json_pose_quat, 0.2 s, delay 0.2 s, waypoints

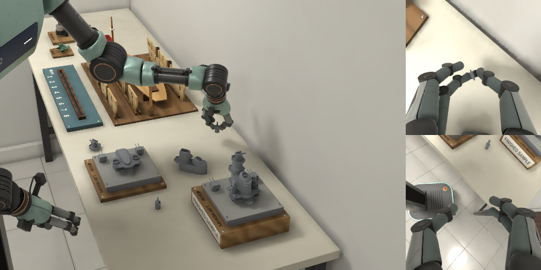R 301 -201 139, 25 55 -79, 97 -11 23, 57, tips 0 -38 145, 12 37 147, -12 37 147. L 521 474 68, -5 44 -90, 96 -23 -17, 15, tips 0 14 146, 12 -25 146, -12 -11 148. Base. Camera 880 -1172 1041, -21 83 -52, 97 25 1
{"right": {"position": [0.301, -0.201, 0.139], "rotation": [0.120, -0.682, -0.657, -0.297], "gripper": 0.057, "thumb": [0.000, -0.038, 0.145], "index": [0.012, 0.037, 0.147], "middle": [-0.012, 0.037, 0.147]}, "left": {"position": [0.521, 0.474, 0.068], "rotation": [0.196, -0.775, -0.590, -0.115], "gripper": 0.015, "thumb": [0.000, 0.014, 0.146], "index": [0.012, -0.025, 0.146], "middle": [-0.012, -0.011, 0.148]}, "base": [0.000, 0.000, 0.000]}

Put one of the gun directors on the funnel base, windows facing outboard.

{"right": {"position": [0.300, -0.202, 0.139], "rotation": [0.122, -0.681, -0.657, -0.298]}, "left": {"position": [0.504, 0.443, 0.092], "rotation": [0.175, -0.851, -0.468, -0.161], "gripper": 0.001, "thumb": [0.000, 0.004, 0.143], "middle": [-0.012, 0.003, 0.142]}, "base": [0.000, 0.000, -0.001]}
